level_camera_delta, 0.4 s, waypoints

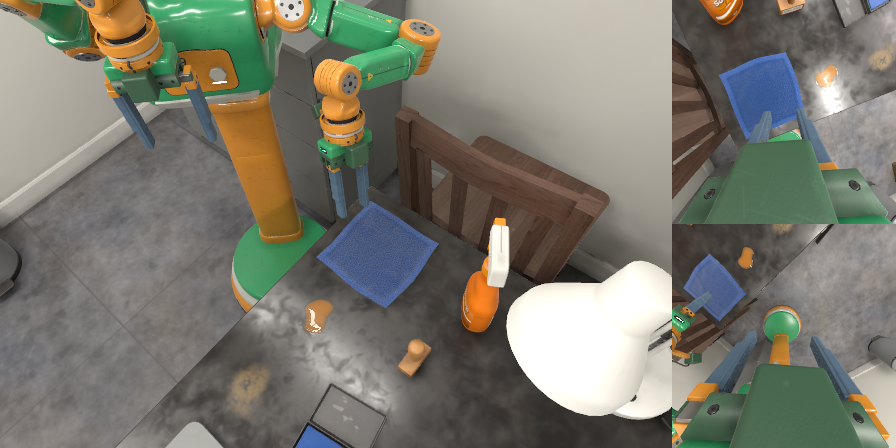R -266 467 477, 0 100 0, -100 0 -8, 80. L -26 665 483, 4 95 -30, -81 -14 -56, 37. Camera 1576, -7 83 55, 100 8 0

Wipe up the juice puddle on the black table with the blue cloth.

R500500500 L500507494500500500500
